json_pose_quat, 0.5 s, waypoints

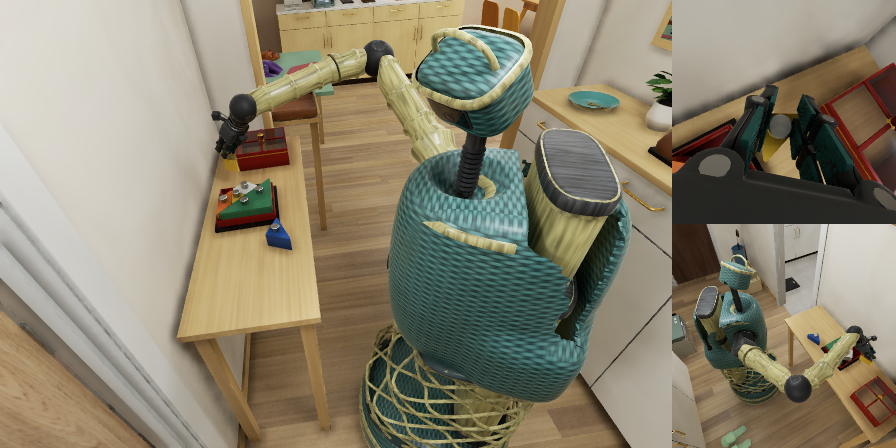R 862 -303 166, 61 -18 -77, -29 -96 0, 26. Base. Camera 104 673 775, 26 -72 -65, -95 -30 -5
{"arm": {"position": [0.862, -0.303, 0.166], "rotation": [0.050, 0.932, -0.136, 0.333], "gripper": 0.026}, "base": [0.000, 0.000, 0.000]}

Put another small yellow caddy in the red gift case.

{"arm": {"position": [0.807, -0.288, 0.172], "rotation": [-0.050, 0.931, 0.144, 0.333], "gripper": 0.016}}
